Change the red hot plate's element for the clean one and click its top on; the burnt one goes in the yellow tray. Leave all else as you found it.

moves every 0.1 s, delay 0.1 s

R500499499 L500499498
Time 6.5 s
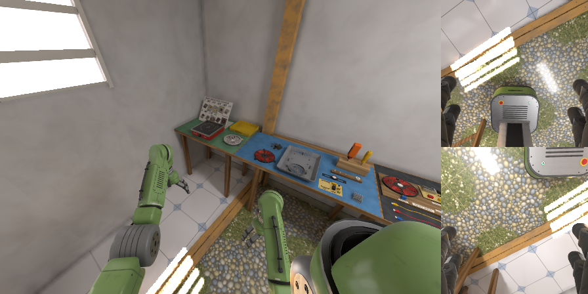C536 R545680326500600500407500464126t518426647i518574647m482574647r482426647e541638252 L441655365500600500593500536126t518574647i518426647m482426647r482574647e445610290 E479535

E502508
E508526
E512542
E512542
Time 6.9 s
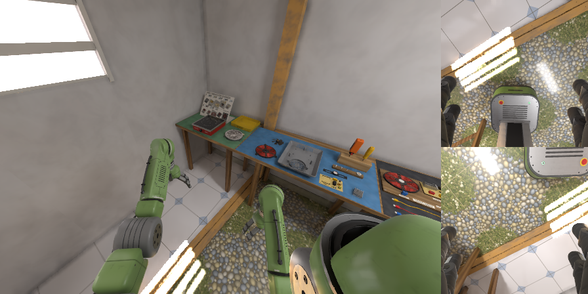C539 R547678326500600500406500465126t518426647i518574647m482574647r482426647e542637252 L443654367500600500594500535126t518574647i518426647m482426647r482574647e446609292 E480539

L499499499
hold
hold
hold
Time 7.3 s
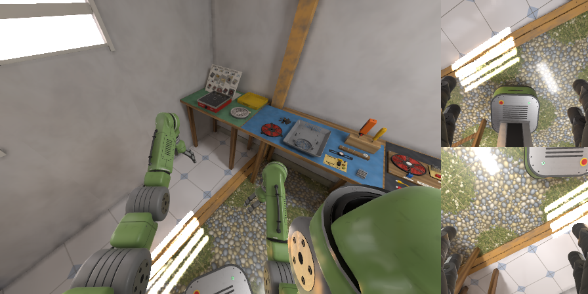C546 R550676325500600500405500469126t518426647i518574647m482574647r482426647e542634251 L448651370500600500595500531126t518574647i518426647m482426647r482574647e448606295 E481546

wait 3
E506500
E525500
E556500
E589500
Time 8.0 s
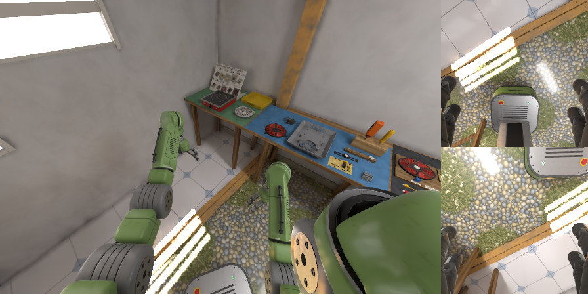C546 R555676323500600500403500474126t518426647i518574647m482574647r482426647e544634249 L455651373500600500596500526126t518574647i518426647m482426647r482574647e452606297 E485546

E619500
E639500
E648500
E643500
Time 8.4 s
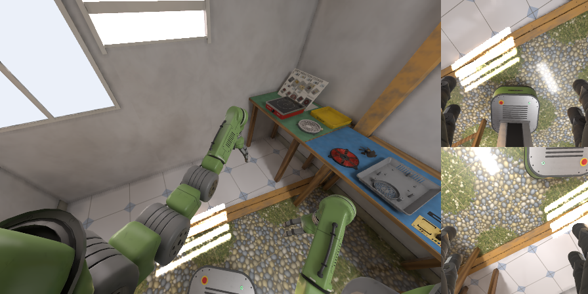C546 R593676285500600500403500523126t518426647i518574647m482574647r482426647e548634226 L529651376500600500597500477126t518574647i518426647m482426647r482574647e490606312 E513546

E627500
E600500
E565500
hold
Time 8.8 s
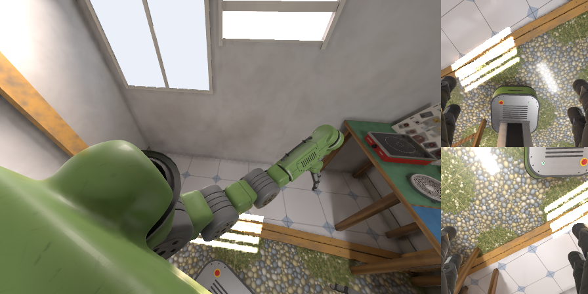C546 R609676227500600500430500571126t518426647i518574647m482574647r482426647e539634201 L603651339500600500571500429126t518574647i518426647m482426647r482574647e536606304 E545546

hold
hold
hold
hold
hold
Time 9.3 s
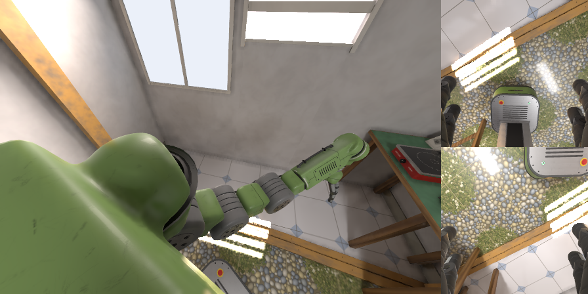C546 R608676222500600500433500574126t518426647i518574647m482574647r482426647e538634199 L608651334500600500567500426126t518574647i518426647m482426647r482574647e539606303 E548546

R507492509500505496500t500501500i500499500m500499500r500501500 L498497514506496498500t500499500i500501500m500501500r500499500
R515483518501511493500t500507500i500494500m500494500r500506500 L497494530512493497500t500495500i500505500m500505500r500495500
R518478524502514491500t500512500i500488500m500488500r500512500 L497491539516491497500i500505500m500505500r500495500
R519475527503515490500t500511500i500489500m500489500r500511500 L497489541517490496500t500495500i500505500m500505500r500495500
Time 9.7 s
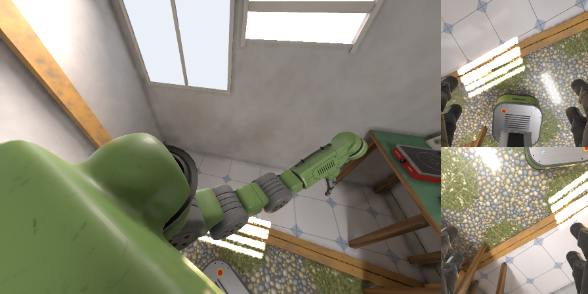C546 R613671227507600500441504581124t518430647i518570647m482570647r482430647e540634200 L608650342502599511572506431126t518571647i518429647m482429647r482571647e539607303 E548546

R519472531505516490500t500509499i500490499m500490499r500511499 L496486542518490495500t500497500i500504500m500504500r500496500
R517469534506517490500t500506500i500489500m500489500r500511500 L496483542518490494500t500497500i500505500m500505500r500495500
R515467536508518490500t500505500i500489500m500489500r500511500 L496480543519489493500t500497500i500504500m500504500r500496500
R513465538510518490500t500505500i500488500m500488500r500512500 L496477543520489492500t500497500i500504500m500504500r500496500
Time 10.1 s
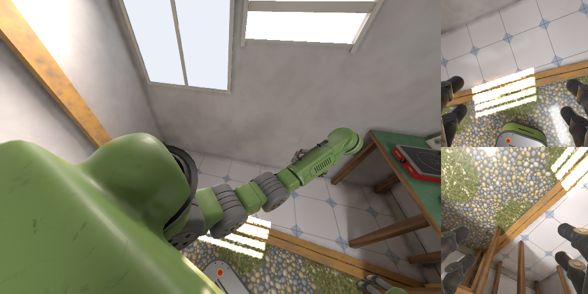C546 R622659240521598503463505593098t518442647i518555647m482555647r482445647e546631203 L607644361506593536582516446115t518566647i518435647m482435647r482565647e537608305 E548546

R510463540512518491500t500507500i500489500m500489500r500511500 L495472543521490491500t500497500i500504500m500504500r500496500
R507461541513518491500t500508500i500489500m500489500r500511500 L494468543521490490500t500497500i500504500m500504500r500496500
R504459541515518492500t500508500i500488500m500488500r500512500 L494464543521490488500t500497500i500504500m500504500r500496500
R500458542517518493500t500509500i500488500m500488500r500512500e512492518 L494460541522491487500t500497500i500504500m500504500r500496500e498502502
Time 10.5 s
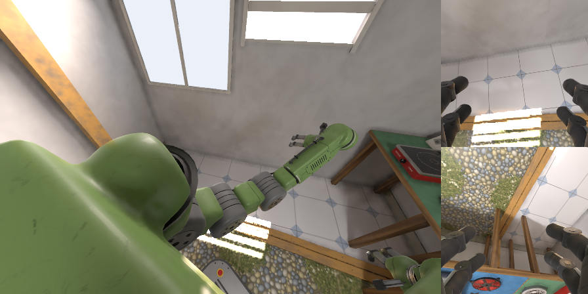C546 R627643258536592512490491599076t518451647i518542647m482542647r482458647e552627208 L606631380510577563592517465106t518562647i518440647m482440647r482560647e536610306 E548546

R497457542518517494500t500509500i500488500m500488500r500512500 L493457538523492487500t500497500i500504500m500504500r500496500e495505503
R494457540519517495500t500509500i500488500m500488500r500512500 L492453536524493486500t500497500i500504500m500504500r500496500e495506504
R491457538520516497500t500511500i500489500m500489500r500511500 L492448533524494485500t500497500i500504500m500504500r500496500
R488457537520514498500t500512500i500494500m500494500r500506500 L492444529524496484500t500496500i500504500m500504500r500496500
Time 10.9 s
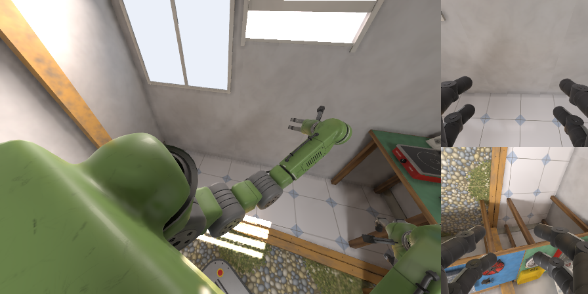C546 R626625276548584524513466593051t518462647i518528647m482528647r482472647e556622216 L603611397514550585598507480098t518558647i518444647m482444647r482556647e534611308 E548546

R485457534520513499500t500512500i500495500m500495500r500504500 L492441524525497483500t500496500i500504500m500504500r500496500
R483458532520513500500t500502499i500497499m500497499r500503499 L493439519525499483500t500496500i500504500m500504500r500496500
R482459529520512501500t500506498i500488496m500488496r500512496 L493436513525502483500t500497500i500505500m500505500r500495500
R482462526520510502500t500503500i500499500m500499500r500501500 L493434508526504482500t500497500i500505500m500505500r500495500
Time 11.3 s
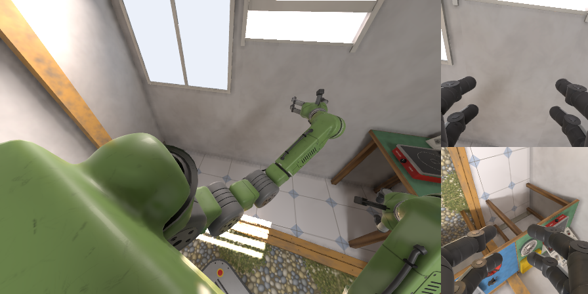C546 R620606291555575537530441575034t518472646i518522646m482522646r482478646e557616223 L601585408519514597598489482089t518554647i518449647m482449647r482551647e532613309 E548546

R481464523519509503500 L494433500526507483500t500496500i500505500m500505500r500495500
R481466520518508503500t500503501m500505502 L496433493526510484500t500496500i500505500m500505500r500495500
R482468517517507503500t500504499i500495498m500495498r500505498 L497433485527513485500t500496500i500505500m500505500r500495500
R484473513515506503500t500502500i500501500m500501500r500499500e499496513 L500436477527516487500t500496500i500505500m500505500r500495500e495503503
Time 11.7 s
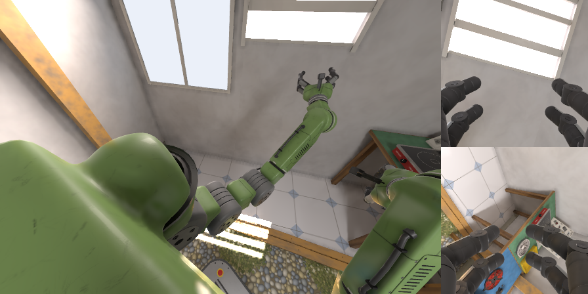C546 R612590302558564550543424549027t518478646i518520646m482520646r482480646e555611229 L600552406530467590589474461077t518549647i518455647m482455647r482545647e529615312 E548546

R490483507509503502500 L502442470525520490500t500496500i500505500m500505500r500495500
R496494502503501501500 L504450466522521493500t500496500i500505500m500505500r500495500
L505466469517518497500t500496500i500505500m500505500r500495500
L505479475512514500500t500496500i500505500m500505500r500495500
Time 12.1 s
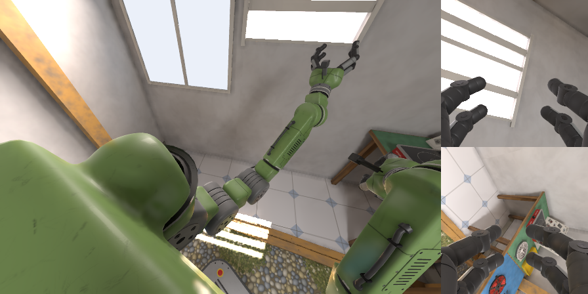C546 R609585305559562553546421541027t518478646i518521646m482521646r482479646e555610231 L602532395544441567573480435068t518545647i518460647m482460647r482540647e526616313 E548546

L505486478509512501500t500495500i500505500m500505500r500495500
L504487480508511501500t500495500i500505500m500505500r500495500
L503490481507511502500t500495500i500505500m500505500r500495500
L502493482506510503500t500495500i500505500m500505500r500495500
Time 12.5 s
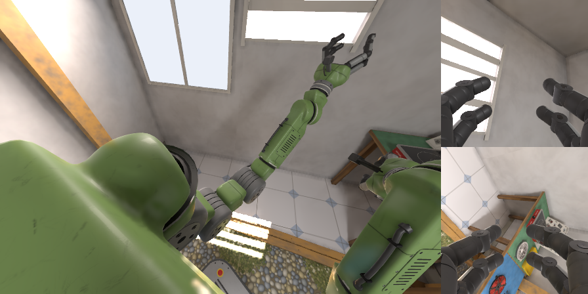C546 R609585305558562553546421541028t518478646i518521646m482521646r482479646e555610231 L604526386555434551561490421057t518539647i518466647m482466647r482534647e522613313 E548546

L502496482505509504500t500495500i500505500m500505500r500495500
L503496482505509504500t500495500i500505500m500505500r500495500
L505497483504510505500t500495500i500505500m500505500r500495500
L507501480504512508500t500495500i500505500m500505500r500495500
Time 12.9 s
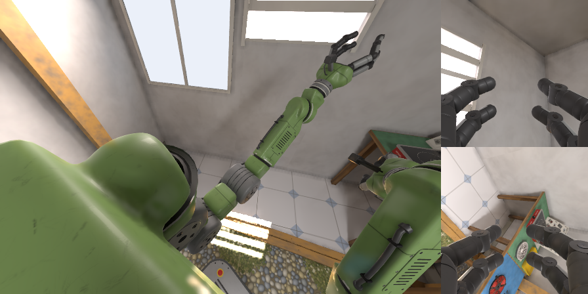C546 R610585305558562553546421541028t518478646i518521646m482521646r482479646e555610231 L606525378565434538550499413045t518533647i518471647m482471647r482529647e516604309 E548546

L509509473504515514500t500494500i500505500m500505500r500495500
L509518471502517519500t500494500i500505500m500505500r500495500
L506526475500516522500t500494500i500505500m500505500r500495500e483481493
L503534482497512524500t500494500i500505500m500505500r500495500
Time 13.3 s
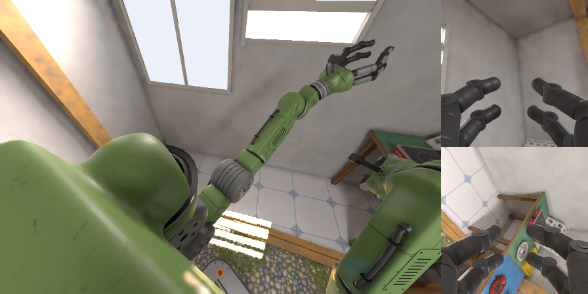C546 R610585305558562553546421542028t518478646i518521646m482521646r482479646e555610231 L611531367584449519529511405033t518526647i518477647m482477647r482523647e508592305 E548546

L500540490494508525500t500494500i500505500m500505500r500495500
L495543498491504526500t500494500i500505500m500505500r500495500
L489545504490500526500t500494500i500505500m500505500r500495500
L481546509488495526500t500494500i500505500m500505500r500494500
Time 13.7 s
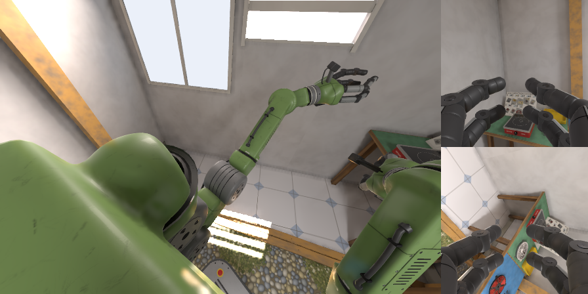C546 R610586305558562553546421542028t518478646i518521646m482521646r482479646e555610231 L610549364598484514515510402020t518518647i518483647m482483647r482517647e503593304 E548546

L475546512487492525500t500494500i500506500m500506500r500494500
L470543515487489524500t500494500i500505500m500505500r500495500
L466540518487486522500t500496499i500506498m500506498r500494498
L462535519487484520500t500491496i500513494m500513494r500487494
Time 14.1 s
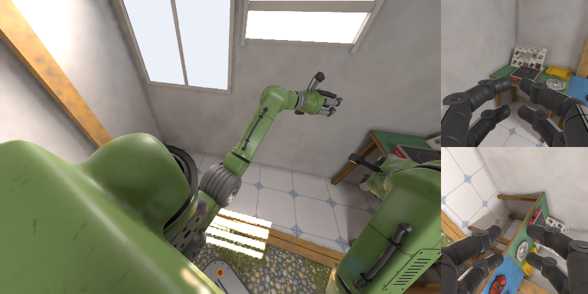C546 R610585305558562553546421542028t518478646i518521646m482521646r482479646e555610231 L599570371594523526527499404006t518511647i518489647m482489647r482511647e500597304 E548546

L460532518488483518500t500499500i500501500m500501500r500499500
L459527517490482516500t500501501
L459523516491482514500
L458518514492481512500i500498501m500498501r500502501
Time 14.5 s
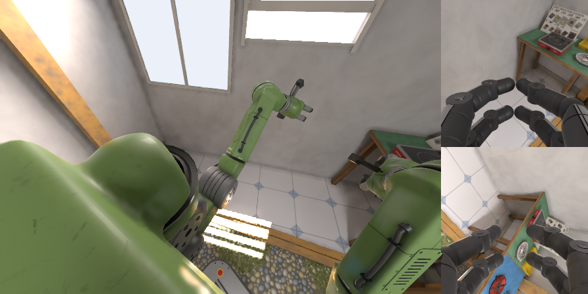C546 R610586305558562553546421542028t518478646i518521646m482521646r482479646e555610231 L582584380576549542551494414001t518509646i518492646m482491646r482508646e498599303 E548546

L458516512493481511500
L459513510494482510500
L461510509495483509500
L462508507496483508500
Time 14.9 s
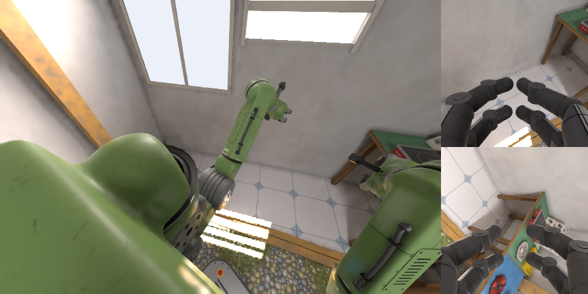C546 R610586305558562553546421542028t518478646i518521646m482521646r482479646e555610231 L563591386554564554573496432003t518509647i518491647m482490647r482510647e496600303 E548546

L464506506496484507500
L474503503497488505500
L489500500
hold
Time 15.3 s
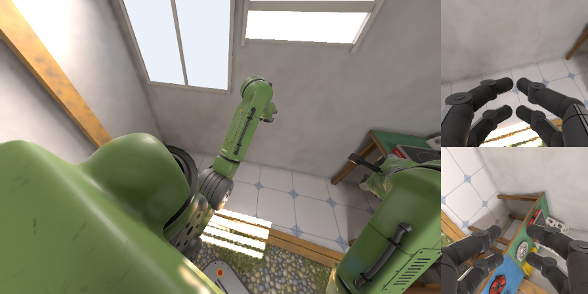C546 R610586305558562553546421542028t518478646i518521646m482521646r482479646e556610231 L550594389537571560586499448003t518509647i518491647m482490647r482510647e495601303 E548546

hold
hold
hold
R499499497 L500499497
hold
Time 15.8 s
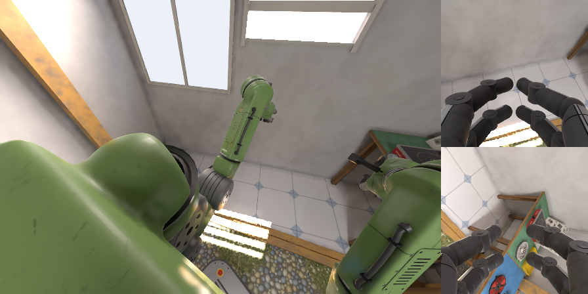C546 R610586305558562553546421542028t518478646i518521646m482521646r482479646e555610231 L550594389537571560586500448003t518509647i518491647m482490647r482510647e495601303 E548546

hold
R500499498 L500498498
hold
hold
